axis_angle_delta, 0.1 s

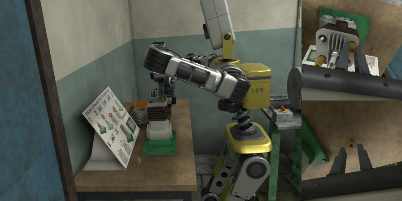R 319 -253 61, 0 0 -100, -10 -100 0, 25. L 331 -8 264, 0 0 -100, 1 100 0, 13. Base. Camera 234 1195 616, 12 -95 -30, -99 -10 -8

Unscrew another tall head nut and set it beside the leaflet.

right position: 0.1 -0.6 5.0; rotation: 0.00 0.00 -1.00 18.9; gripper: 2.2
left position: 0.0 0.0 0.0; rotation: 0.98 0.18 0.05 0.1; gripper: 0.6
base: 0.0 0.0 0.0
